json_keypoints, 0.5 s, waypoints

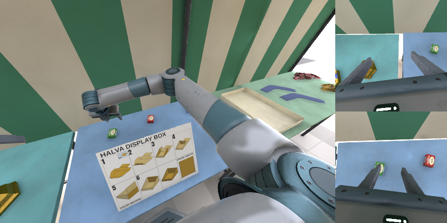R 712 32 172, 48 -11 -87, -26 -96 -2, 67. L 584 404 314, 64 7 -76, 11 -99 0, 128. Base. Head -27 42. Camera 129 -38 669, 66 -34 -67, -46 -89 0
{"right": {"points": [654.5, 45.6, 276.2, 723.1, 74.2, 172.5, 700.2, -9.6, 170.6]}, "left": {"points": [506.7, 395.3, 405.2, 591.5, 330.2, 313.3, 575.8, 477.4, 313.7]}, "base": [0.0, 0.0, 0.000], "head": [-0.479, 0.730]}

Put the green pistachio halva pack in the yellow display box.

{"right": {"points": [682.3, 110.7, 210.5, 745.4, 139.5, 101.1, 711.0, 47.9, 100.9]}, "left": {"points": [507.3, 396.8, 404.3, 592.2, 331.5, 312.5, 576.5, 478.7, 312.8]}, "base": [0.1, 0.1, 0.000]}
